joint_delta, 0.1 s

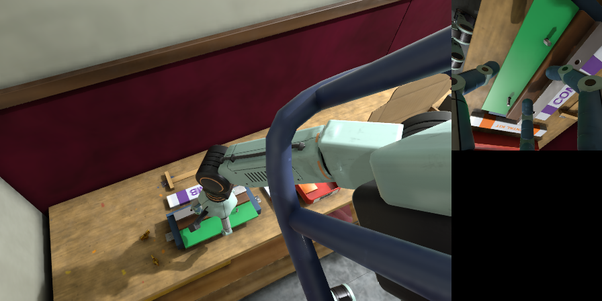R joints -43 13 106 -15 47 45, 352 306 74, 12 3 -99, 99 10 12, 67, tips 0 -49 146, 32 20 146, -33 20 147. Torso joints 164. Base. Camera 2 374 783, 61 -18 -77, -31 -95 -3

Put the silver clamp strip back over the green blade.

R499495495503511497508t500501500i506503500m494503500
